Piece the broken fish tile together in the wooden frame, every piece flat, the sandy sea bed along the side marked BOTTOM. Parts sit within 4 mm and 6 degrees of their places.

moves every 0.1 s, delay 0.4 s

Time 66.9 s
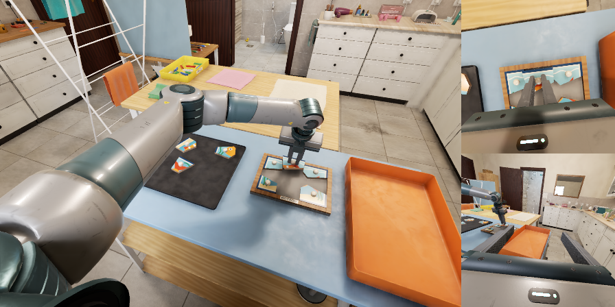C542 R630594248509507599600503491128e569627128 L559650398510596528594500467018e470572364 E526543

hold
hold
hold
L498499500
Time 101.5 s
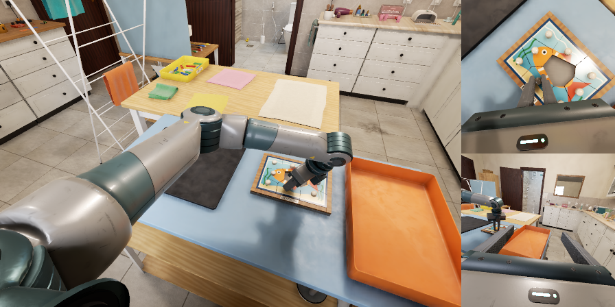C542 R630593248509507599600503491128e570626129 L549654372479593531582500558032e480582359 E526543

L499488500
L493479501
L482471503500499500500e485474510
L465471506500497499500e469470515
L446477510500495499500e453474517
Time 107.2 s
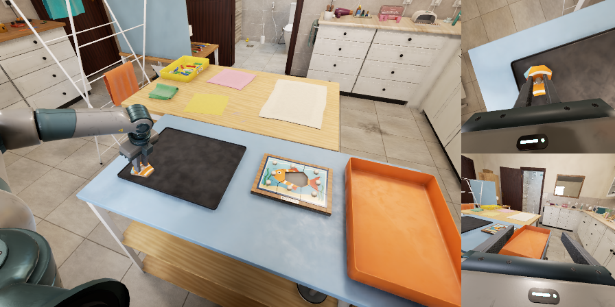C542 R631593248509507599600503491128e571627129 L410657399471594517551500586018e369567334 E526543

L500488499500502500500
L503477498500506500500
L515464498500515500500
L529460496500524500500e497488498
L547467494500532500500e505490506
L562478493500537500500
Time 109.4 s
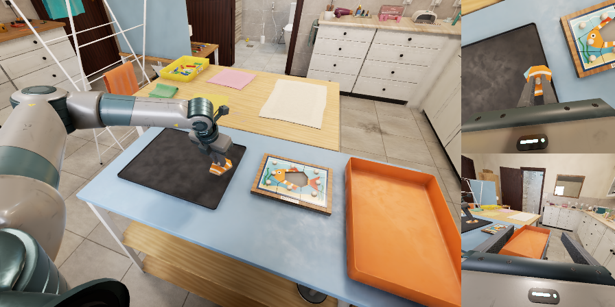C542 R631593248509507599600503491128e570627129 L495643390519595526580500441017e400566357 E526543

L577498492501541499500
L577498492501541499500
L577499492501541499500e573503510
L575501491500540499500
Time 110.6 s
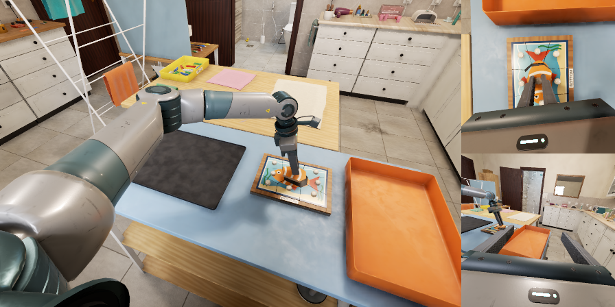C542 R630594248509507599600503491128e569627128 L559649384532594491473499404017e457573366 E526543

hold
L499499500
hold
hold
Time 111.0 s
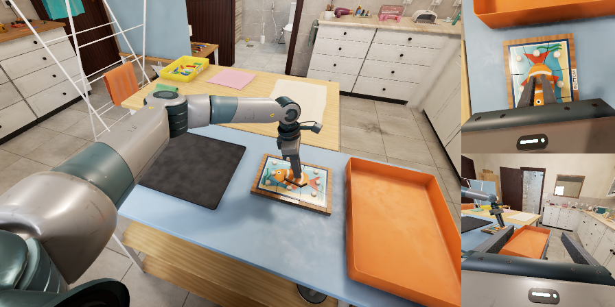C542 R630594248509507599600503491128e570627129 L560651384532594490470500405017e459575366 E526543

hold
hold
L498499500
L497499500
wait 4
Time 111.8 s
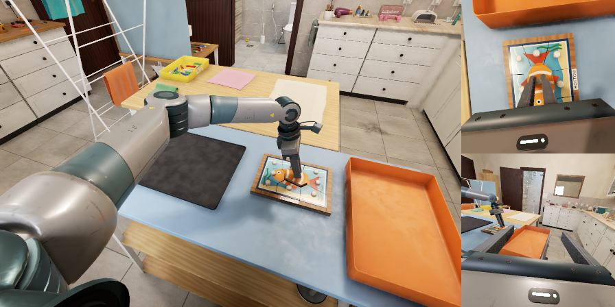C542 R630594248509507599600503491128e570627129 L560651384531594490470500405017e458575366 E526543

L501500500
L502501500
hold
L500501499
L499502499
L499503499
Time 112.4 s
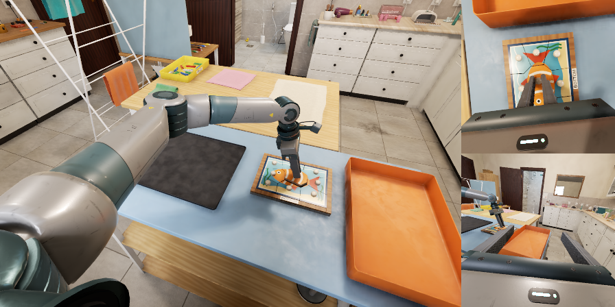C542 R630594248509507599600503491128e570627129 L560651384532594490470500405017e459575366 E526543

L499505500
L499506500
L499505500
L499504499
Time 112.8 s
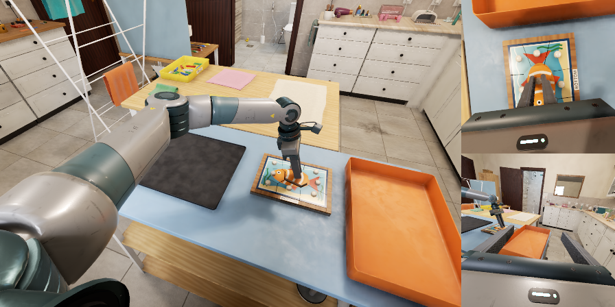C542 R630594248509507599600503491128e570627129 L560652384531594490470500405017e459576365 E526543

hold
hold
hold
hold
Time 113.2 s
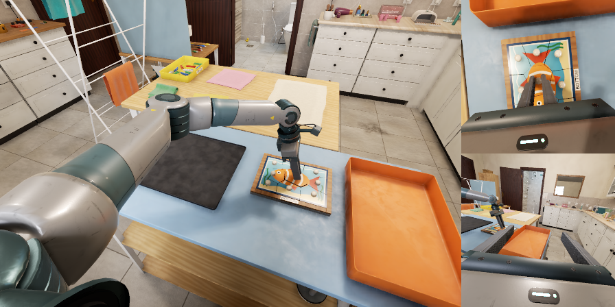C542 R630594248509507599600503491128e570627129 L561654384532594490470500405017e459577365 E526543

hold
hold
L498501499
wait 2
L499501499500500500521
L499500500
L499499500
hold
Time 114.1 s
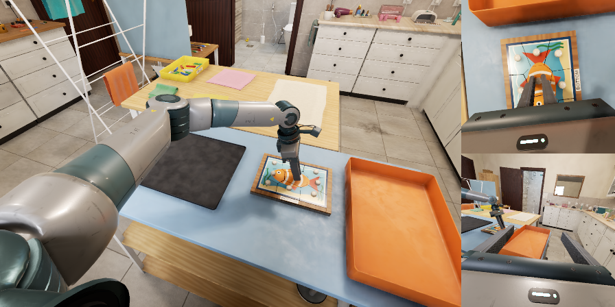C542 R630594248509507599600503491128e570627129 L561654384532594490470500405017e459577365 E526543

L499495499
L499489499
L499480500500497500532
L499471500500493500500
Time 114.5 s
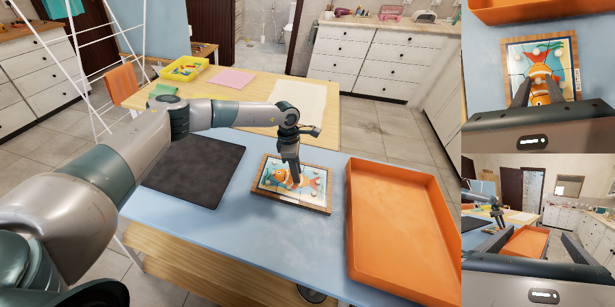C542 R630594248509507599600503491128e570627128 L560655384532594490470500405038e459577365 E526543

L499464501500488500500
L499459501500483500500
L500456502500479500500
L499455502500477500500
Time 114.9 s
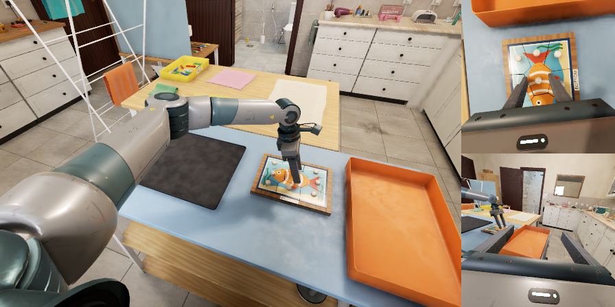C542 R630594248508507599600503491128e570627128 L560650384532594491472500404070e458574366 E526543

L499455502500477500500
L499457501500478500500
L499462501500481500500e497475501
L499470501500485500500e500477501
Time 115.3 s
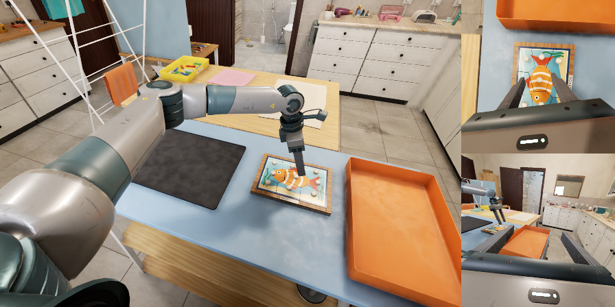C542 R630594248508507599600503491128e570627129 L561637385533594498492500400070e456567367 E526543

L498479501500490500500e500483501
L499488500e500492500
hold
hold
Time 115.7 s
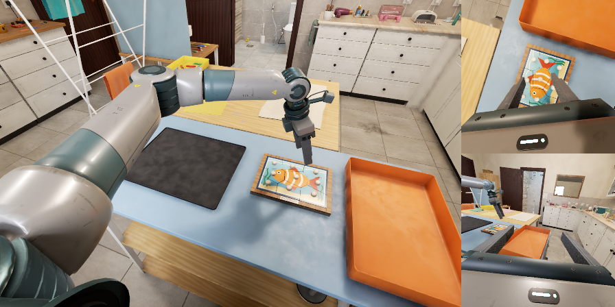C542 R630594248508507599600503491128e569627129 L561625385533594505514500401070e455559368 E526543

hold
hold
hold
hold
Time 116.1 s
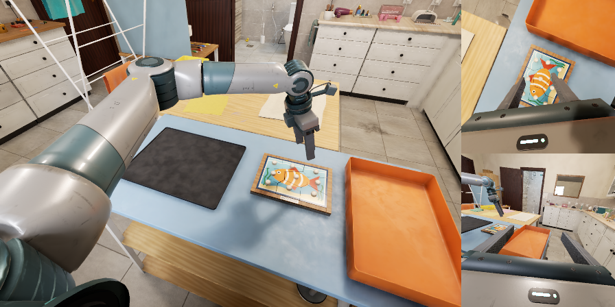C542 R631593248509507599600503491128e570626128 L561622385532594506519500402070e455556368 E526543

hold
hold
hold
hold
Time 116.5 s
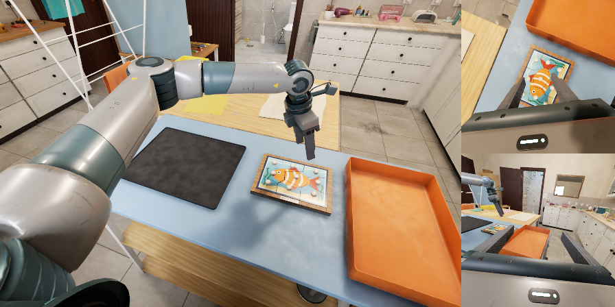C542 R630593248509507599600503491128e570626128 L561622385532594506519500402070e455556368 E526543

hold
hold
hold
hold
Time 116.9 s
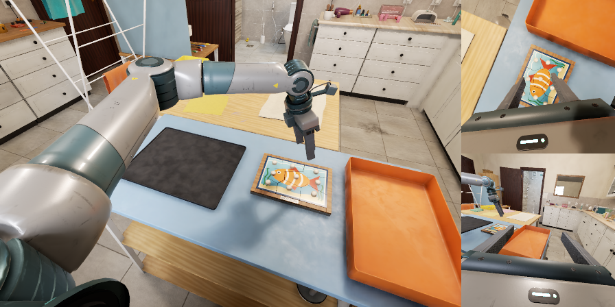C542 R630593248509507599600503491128e570626128 L561622385532594506519500402070e455556368 E526543

done
